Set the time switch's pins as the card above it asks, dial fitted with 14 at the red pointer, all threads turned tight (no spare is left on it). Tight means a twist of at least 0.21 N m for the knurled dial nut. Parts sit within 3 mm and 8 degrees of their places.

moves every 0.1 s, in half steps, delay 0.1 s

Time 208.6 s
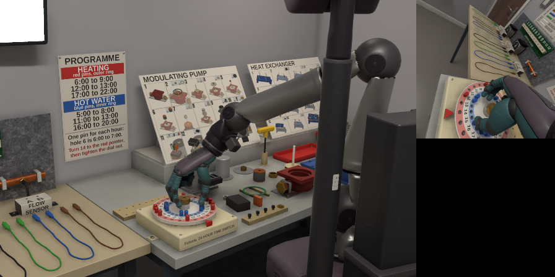C516 R492624536500600500402500482042t516519624i524576625m506576625r490540566l479539560e593534517

R490500583t499499500
R470502575m498491499
R456500553i498495500m498489498
R449500513i498492500m500497500
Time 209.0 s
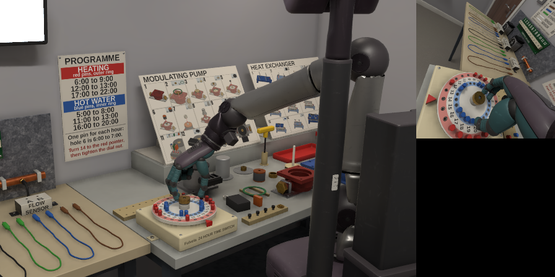C516 R490624549500600500402500481045t515518624i524579626m506576625r490540566l479539560e587533518

R449498476i499498500m500501500
R467500446
R490498427i500501500
R516498423500500500500
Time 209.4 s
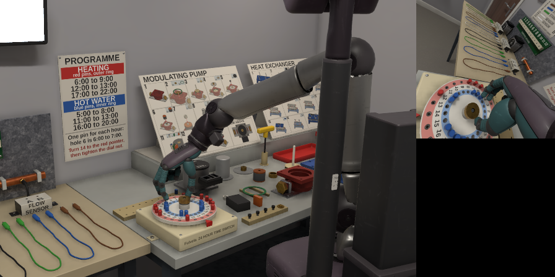C516 R483625546500600500402500482044t512516624i523575626m506576625r490540566l479539560e580534520

R531498433t507503500
R532500477t511509501
R525500533t507508500
R516500549t501502500
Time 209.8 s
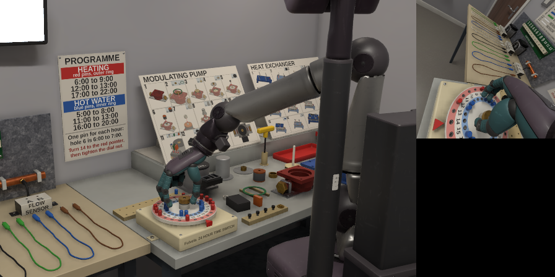C516 R487624537500600500402500482044t515518624i523576626m506576625r490540566l479539560e587533519

Rt499499500
hold
hold
hold
hold
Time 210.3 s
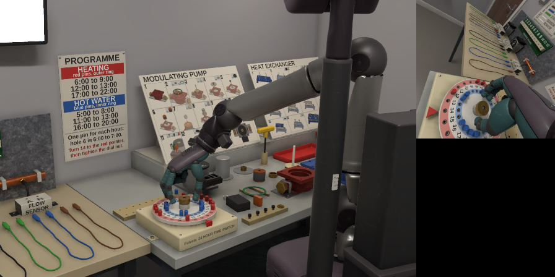C516 R488625543500600500402500482043t515518624i523576626m506576625r490540566l479539560e586533519

Rt500505500i500495500m500495500
hold
Rt500505500i500494500m500495500
Rt500505500i500494500m500495500
Rt500504500i500494500m500495500
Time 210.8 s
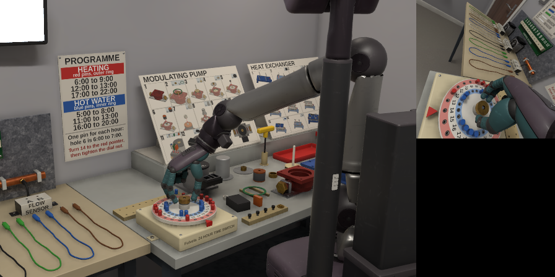C516 R488625543500600500402500482033t515523625i523570626m506571625r490540566l479539560e586533519

Rt500504500i500494500m500495500
Rt500500499i500494500m500495500
Rt500499500i500499500m500495500
Rt500502500i500498499m500499500
Rt501514497i499493498m500496498r500500498l500500499
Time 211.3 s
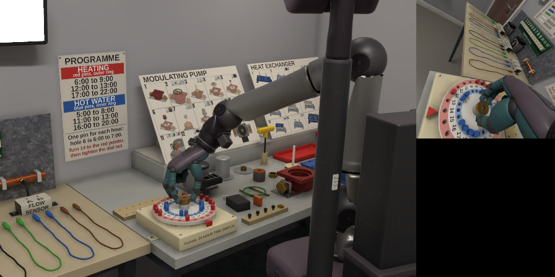C516 R488625543500600500402500482026t515523625i524565626m506564626r490540566l479539560e586533519

Rt502522494i499489497m500493496r500500497l500500497
Rt502522494i498489497m500491496r500500497
R502498499500502500500i498488496r500500497l501500497
R500498500500516500500r500500497
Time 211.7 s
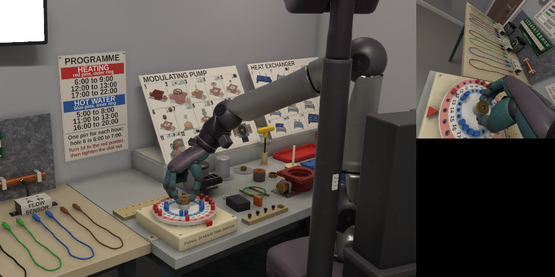C516 R488625543500600500402500482022t515527624i524563626m506564625r490540563l479539557e586533519

R501498502500532500500r500500497l501501498
R501498502501546502500r500500497l500500498
R501498502501550502500
R501498502501550502500t504524493i498488496m499490496r500501497l500500498
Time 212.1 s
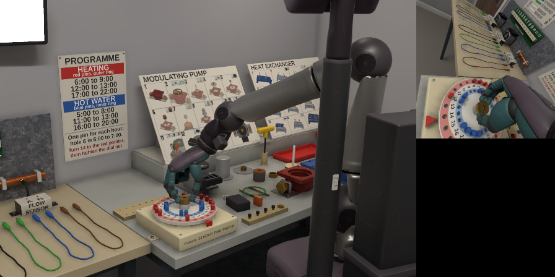C516 R488625543500600500400500500022t514527624i524563625m507564625r490540560l479539554e588534518

R501498502500550500500t505526491i497486495m499488495
R501498502500550500500t506529490i497485495m499487495
R503498501500550500500r499501499l500501499
R503498501500552500500
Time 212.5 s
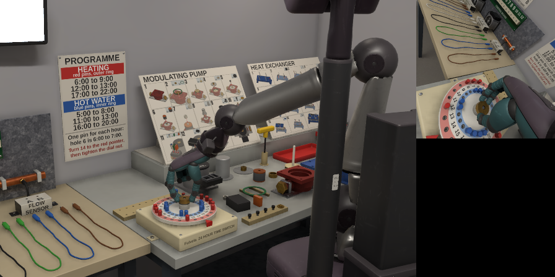C516 R488625543500600500404500529022t513527624i524562625m506564625r490541558l479540552e591534517

R503498503500552500500t507529489r500501499l500501499
R504498505500552500500
R504498505500552500500m499485493r500501499l500501499
R505498507500552500500
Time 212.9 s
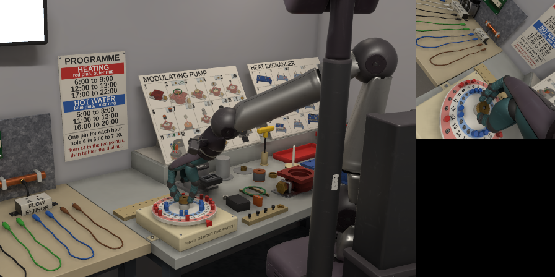C516 R488625543500600500417500555021t514528624i524562625m506565626r490542557l478541551e591534517

R504498505500550500500
R504498505502542499500
R504498505502532499500
R504498505500524500500t510528490r500501500
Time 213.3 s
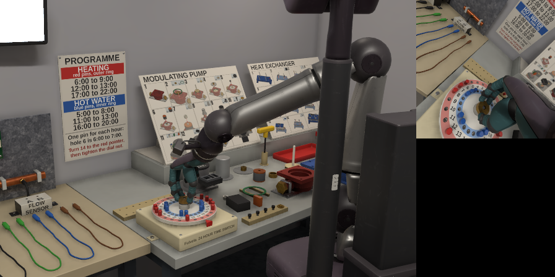C516 R488625543500600500434500575020t511528624i525561625m505565625r490542556l478542551e588534518

R504498505500520500500
R504498505499518498500
R503498503499518498500
R503498503499518498500
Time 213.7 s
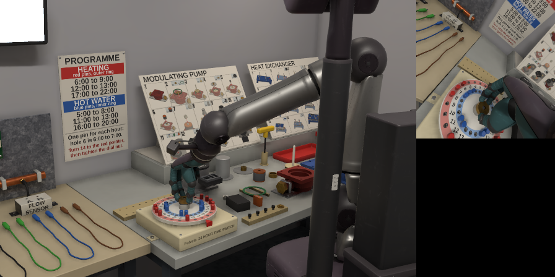C516 R488625543500600500442500582020t511528624i525561625m505564625r490543556l478542551e586533519

R505498502500520500500t512529490
R506498504500520500500
R506498504500520500500
R506498504499518498500t514529489
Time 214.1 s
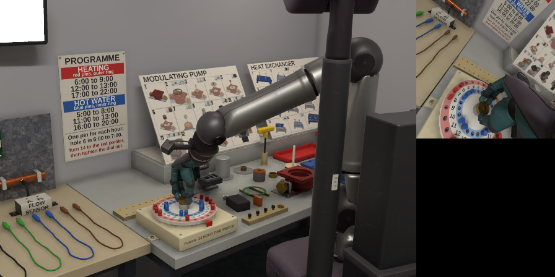C516 R487625543499600500450500586020t511528624i525561625m505564625r490543556l478542551e584534519

R505500502499518498500
R505500502499520498500
R505500502499520498500
R505500502499520498500
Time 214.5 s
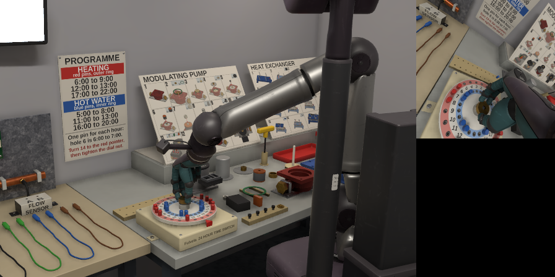C516 R488625543499600500459500591020t512527624i525561625m505564625r490543556l478542551e582534520

R503498501500496500500t515529489i496486495
hold
hold
Rt504526490
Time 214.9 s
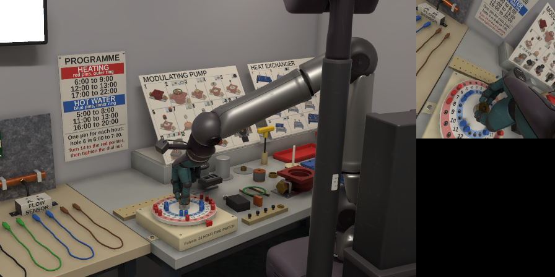C516 R487625543499600500458499591016t523531624i523560625m505564625r490543556l478542551e581534520

Rt494517494i498486494m501485493
R505498496500500500500t489506498i499490496m501490495
R505498496
Rt490509497i499489496m500487495
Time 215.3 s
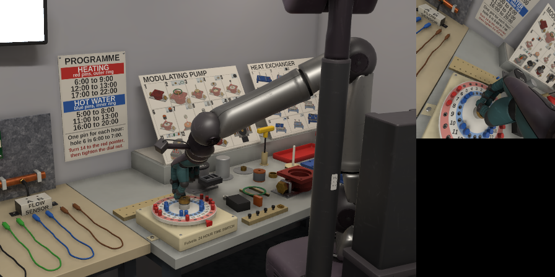C516 R486624544498600500458499591000t529547618i523556624m506561624r490543556l478542551e581534520

Ri498489496
Rt494510496i498489496m500486495
Rt493506498i498492497m500489496l500500501
Rt492493503i500503500m500499499r500499502
Rt490476506i501514501m500509500r500499505l501498505
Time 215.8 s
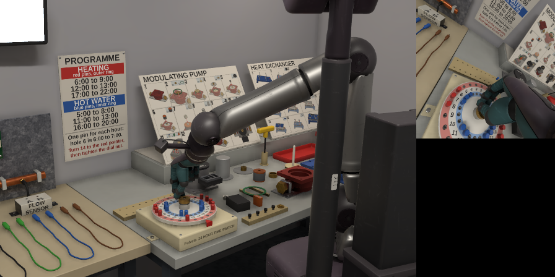C516 R486624544498600501459499591000t528549618i523555624m507560625r490543556l478542551e581534520

Rt489472506i501516501m500511500r500498508l501498508
Rt487468506m500511500
Rt485468505i500505500m500505500r500499504
Rt486480501l500500501
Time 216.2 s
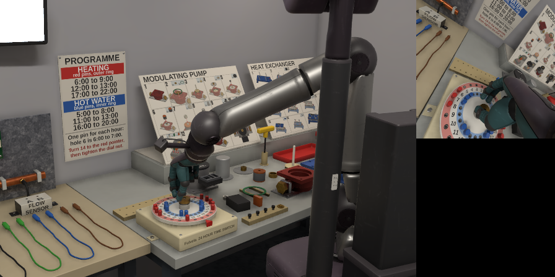C516 R486624543498600500458499591019t525536621i524569625m507569625r490541563l479539557e581534520

Rt497498500r500500501
R506500500499488498500t502507500
R513502501499468498500t505510500
R516502503499444498500
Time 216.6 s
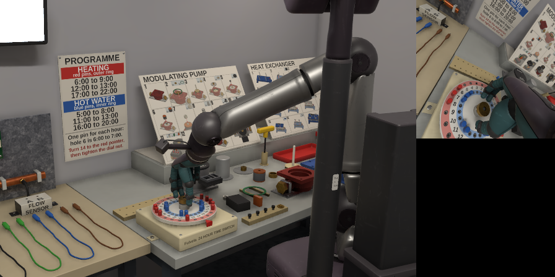C516 R487624543499600500458499591044t511513624i524572625m507573625r490541565l479539559e582534520

R511502500498424501500
R506500500498416501500
R502498499501420502500
R501496502501428502500
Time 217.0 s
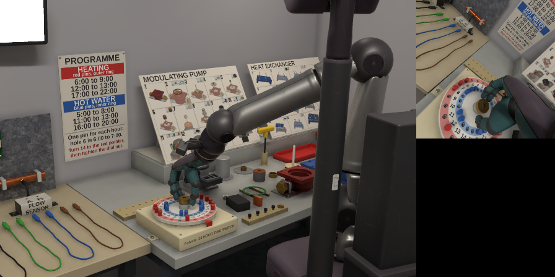C516 R489625543500600499426501567036t515521624i524572625m507573625r490541566l479539559e590534518

R501496502501434502500
R503498501500436500500
R502498499500436500500
R502500499500436500500
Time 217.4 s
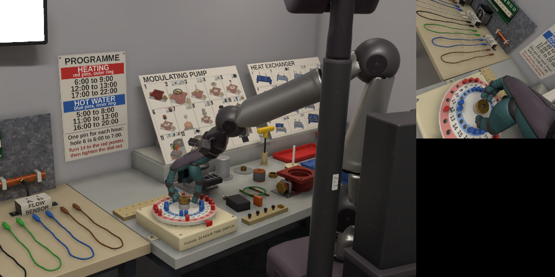C516 R489625543500600499405500532036t515521624i524572625m507573625r490541566l479539559e592534517

R502498499501434502500
R500498500501426502500
R500498500499416503500
R500498500499410503500
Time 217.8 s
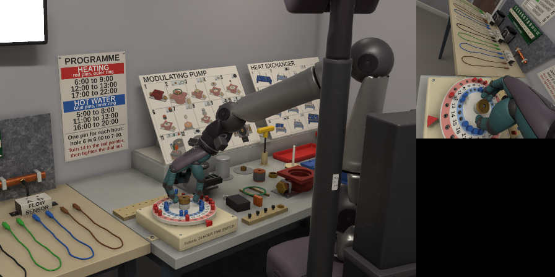C516 R489625543501600499400501494036t515521624i524572625m507573625r490541566l479539559e588534518

R501498497499412503500
R502498499499428503500
R502498499500454500500
hold
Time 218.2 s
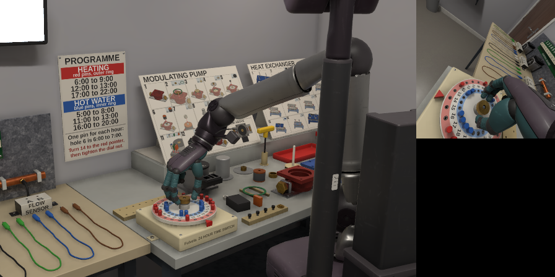C516 R488625543500600499415500447036t515521624i524572625m507573625r490541566l479539559e578534521

R504500499500494500500
hold
hold
hold
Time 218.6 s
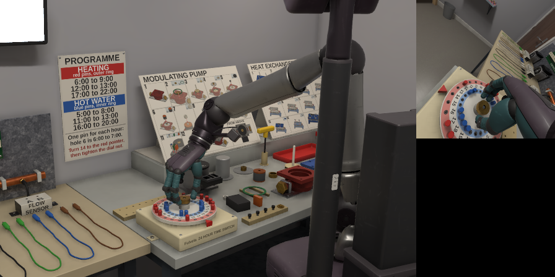C516 R488625543500600499421500439036t515521624i524572625m507573625r490541566l479539559e576534522

R500498500
R498496501
hold
R498498501
hold
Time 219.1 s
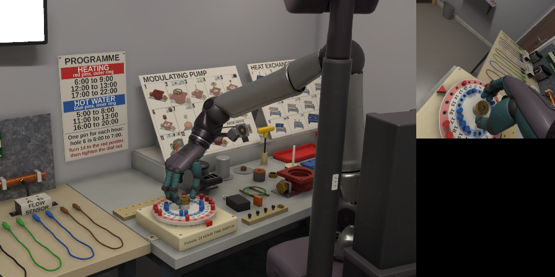C516 R488625543500600499421500439036t515521624i524572625m507573625r490541566l479539559e575534523

hold
hold
Rt500504500i500496500m500496500
hold
Rt500504500i500496500m500496500
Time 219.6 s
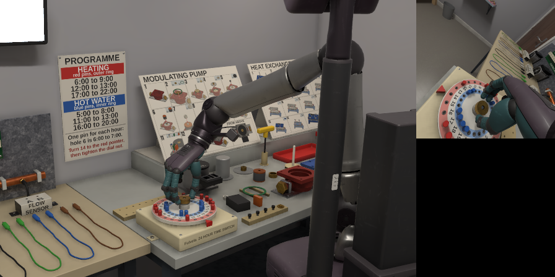C516 R488625543500600499421500439032t515523624i524570625m507571625r490541566l479539559e575534523

Rt500504500i500496500m500496500
Rt500499500i500496500m500496500
Ri500496500m500496500
Ri500498500m500496500
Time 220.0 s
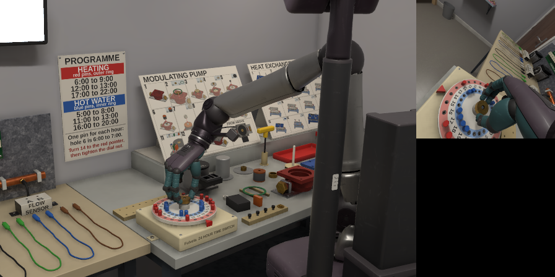C516 R488625543500600499421500439026t515524624i524565625m507565625r490541566l479539559e575534523

Ri500501500m500496500
Rt500506499i500498499m500499499
Rt501516496i499492498m499495497r500500498l500500498
R504498499500502500500t501517496m499494497r500500497l501500497
R504498499500516500500t502518496i499491498m499492497
R503498497500532500500t502518495i498491497m500491497r500500497l501501498
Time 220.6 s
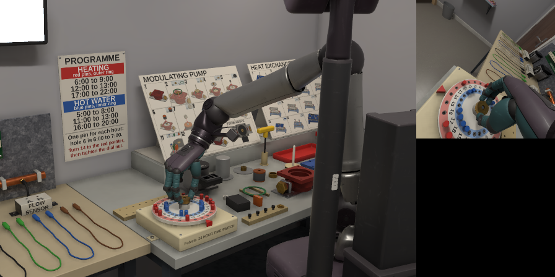C516 R488625543500600499420500440022t515526624i524564625m506564624r490541563l479539557e575534523

R501498497500544500500t502519495i498490497r500500497l500500498
R501500497500548500500t504520494i498489497m500490496l500500498
R502498499500550500500t506523493i498488496m499488495r500500497l500500498
R501498502501550502500t508526492i498488496m499487495l500501498
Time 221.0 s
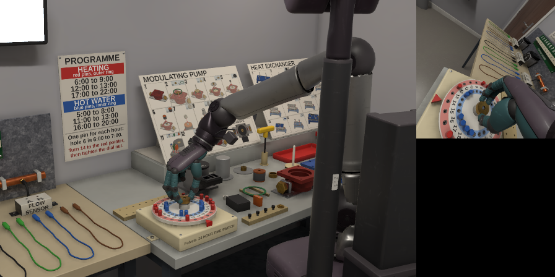C516 R488625543500600499408500461021t510527624i524562625m506564625r490540560l479540555e580534521

R501498502501540502500t510527491i498488496m499486494r500501497l500501498
R503498501501530502500t512527491l500501498
R502498499500520500500t513527490i497487495l500501498
R502498499500518500500r499501499
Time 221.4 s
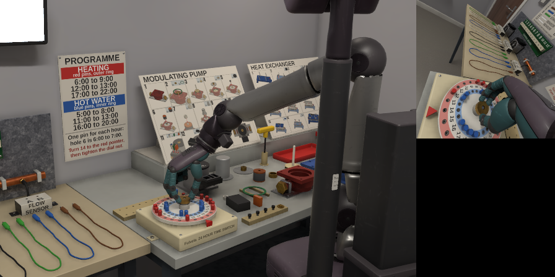C516 R488625543499600499402499483020t508528623i525562625m505563625r491541557l478541552e586533519

R501498497502518499500t514527491
R503498497502518499500
R503498497500518500500t516527491m500488495r500501499
R502498499500498500500
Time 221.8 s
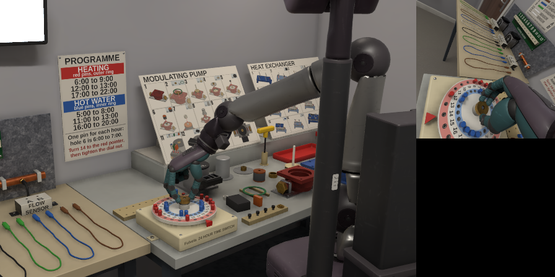C516 R488625543500600499400500493019t508528623i525562625m505562624r490542556l478542551e588534518

Rt518527490i496486495
hold
hold
Rt518528490
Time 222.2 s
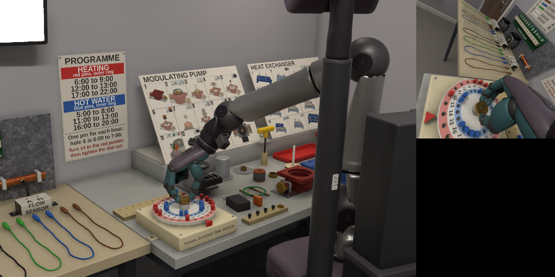C516 R488625543500600499401500490020t509527623i524562625m506562624r490543556l478542551e587533518

Rt514522493i498489496m500491496
Rt505507499i499496499m500497499
Rt500499500i500501500m500501500
Rt500497500i500503500m500503500
Rt501496500i500505500m500505500
Rt505486500i500517500m500517500r500500503l500499504
Rt506487500i500515500r500499504l500499503
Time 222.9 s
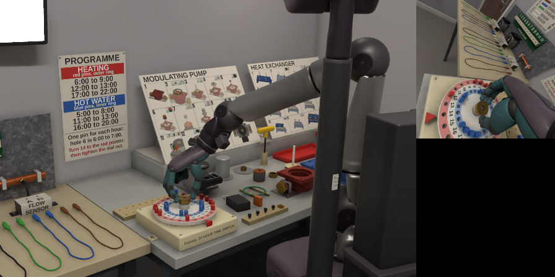C516 R488625543500600499400500490027t508524624i524566625m506565625r490543556l478542551e587533518

Rt505493500i500509500m500510500r500498507l501498506
Rr500499504l500499503
Rr500501503l500500503
Rt501501501r500500502l500500502
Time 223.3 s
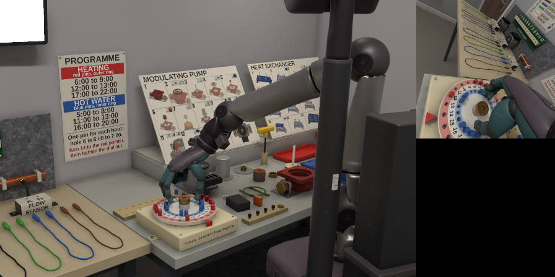C516 R488625543500600499400500490052t514513624i524580625m506580625r490541562l478539557e587533518

R503488501r500500502l501499502
R504472500l501500501
R503448501r500499501l501500501
R504428499r500499501l500500501
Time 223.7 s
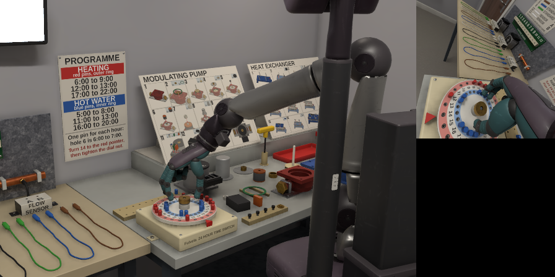C516 R488622543500600499400500490051t515514625i524580626m506580625r490541565l479539559e588534518

R514408497r500499501
R530398493
R545404490
R553422487
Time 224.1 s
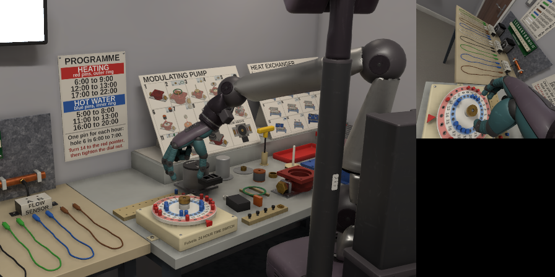C516 R490607542500600499400499490051t515514625i524580626m506580625r490540566l478539560e595534516

R549446488
R539466490
R524482495
R512492498
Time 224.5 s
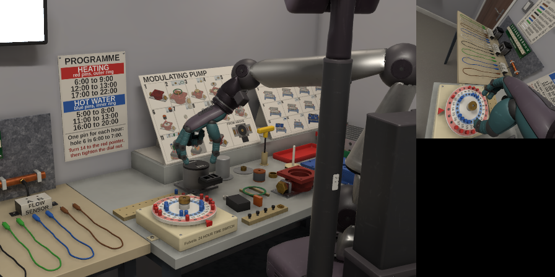C516 R498598540499600499400499490051t515514625i524580626m506580625r490540566l478539560e605536513

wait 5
R501500502
hold
hold
hold
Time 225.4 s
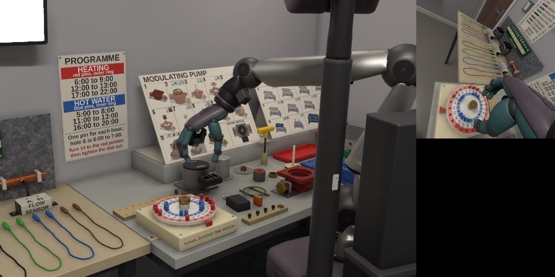C516 R499597540500600499400500490051t515514625i524580626m506580625r490540566l478539560e606536512

hold
hold
hold
hold
